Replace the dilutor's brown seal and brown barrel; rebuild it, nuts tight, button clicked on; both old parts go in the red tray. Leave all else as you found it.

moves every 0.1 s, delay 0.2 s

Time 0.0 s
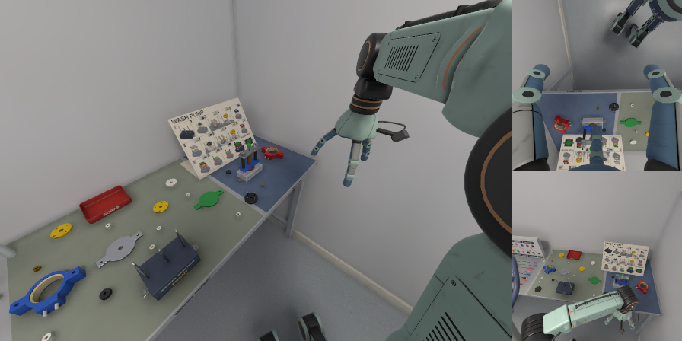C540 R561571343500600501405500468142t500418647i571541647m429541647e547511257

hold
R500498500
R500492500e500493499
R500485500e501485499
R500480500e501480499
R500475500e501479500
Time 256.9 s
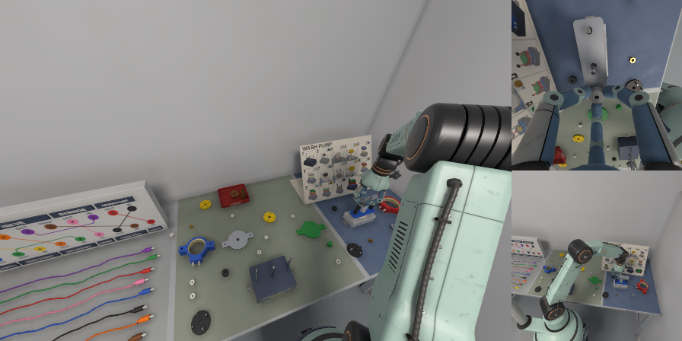C540 R612634363500600500472500404021t500482647i516510646m483509647e572530298

R500497500500444500500m498502500
R500499500500444501500i501500500m499501500
R500500500500444501500
R500500500500443501500t500499499i501500500
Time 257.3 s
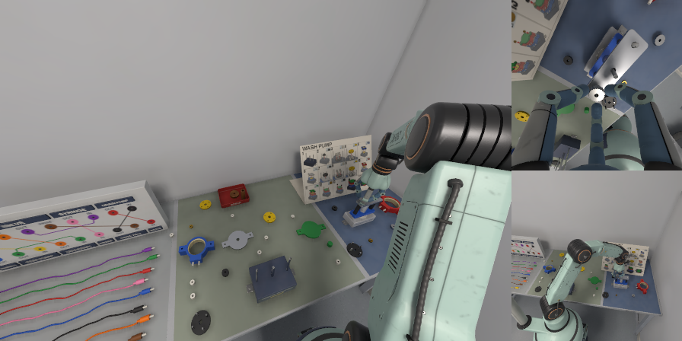C540 R612632363500600500558500418029t500478647i519511646m481511647e572529298

R500500500500444500500
R500500500500444500500
R500500500500445501500
R500500500500444501500
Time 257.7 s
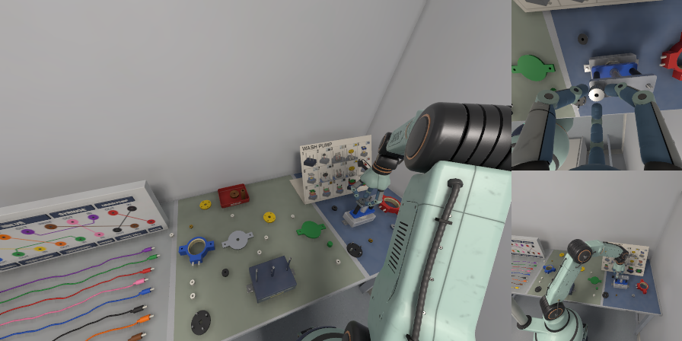C540 R612632363500600500598499479030t500477646i520511646m481511646e572529298

R500500500500445501500
R500500500500444501500
R500500500500445500500
R500500500500445500500
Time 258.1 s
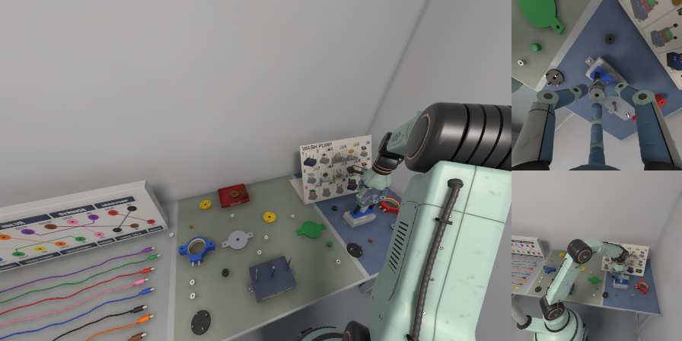C540 R612632363500600500581500559030t500477646i520511646m481511646e572529298

R500500500500444501500
R500500500500444501500
R500500500500445500500
R500500500500445500500
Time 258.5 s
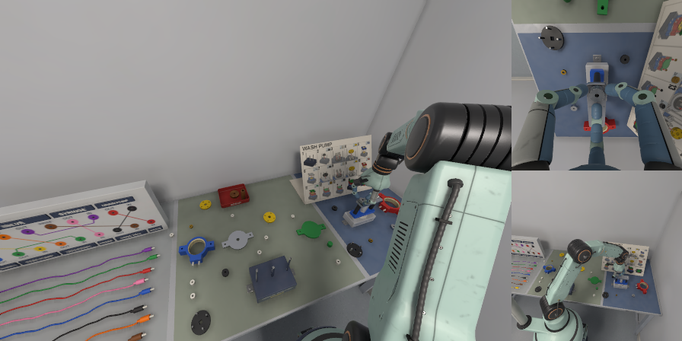C540 R612632363500600500500500600030t500477646i520511647m481511646e572529298

R500500500500445501500
R500500500500444501500
R500500500500444500500
R500500500500444500500
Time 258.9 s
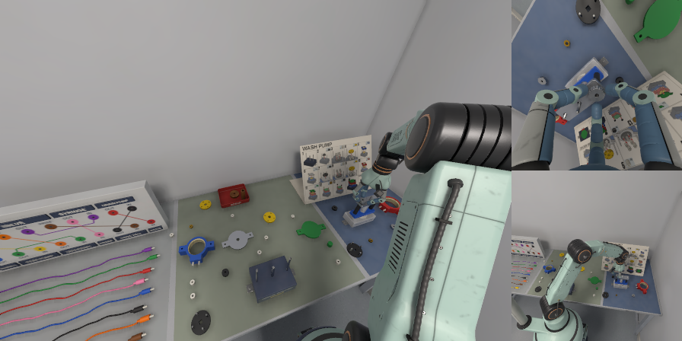C540 R612632363500600500427500568030t500477646i520511647m481511646e572529298

R500500500500445501500
R500501500500444501500
R500502500500445500500
R500503500501443500500
